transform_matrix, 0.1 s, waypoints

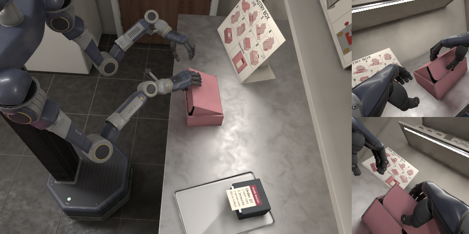R 603 137 125, 53 30 -79, 69 38 61, 51, tips 16 13 125, 21 80 126, 4 78 125, -12 73 121, -28 76 110. L 567 295 127, 32 -43 -84, -88 20 -44, 50, tips 15 -14 124, 21 -79 126, 4 -80 125, -12 -80 121, -28 -82 109. Base. Camera 540 -717 1130, 0 56 -83, 100 3 2
right matrix: -0.486 0.692 0.534 0.603 0.874 0.380 0.303 0.137 0.007 0.614 -0.789 0.125; gripper: 0.051; thumb: 0.016 0.013 0.125; index: 0.021 0.080 0.126; middle: 0.004 0.078 0.125; ring: -0.012 0.073 0.121; little: -0.028 0.076 0.110
left matrix: -0.355 -0.877 0.323 0.567 -0.881 0.198 -0.430 0.295 0.314 -0.437 -0.843 0.127; gripper: 0.050; thumb: 0.015 -0.014 0.124; index: 0.021 -0.079 0.126; middle: 0.004 -0.080 0.125; ring: -0.012 -0.080 0.121; little: -0.028 -0.082 0.109
base: 0.000 0.000 0.000

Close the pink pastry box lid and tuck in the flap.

right matrix: -0.546 0.702 0.457 0.607 0.838 0.455 0.301 0.137 0.003 0.547 -0.837 0.117; gripper: 0.050; thumb: 0.016 0.014 0.125; index: 0.021 0.081 0.126; middle: 0.004 0.077 0.125; ring: -0.012 0.073 0.122
left gripper: 0.051; thumb: 0.015 -0.015 0.124; index: 0.021 -0.079 0.125; middle: 0.004 -0.079 0.126; little: -0.027 -0.081 0.109
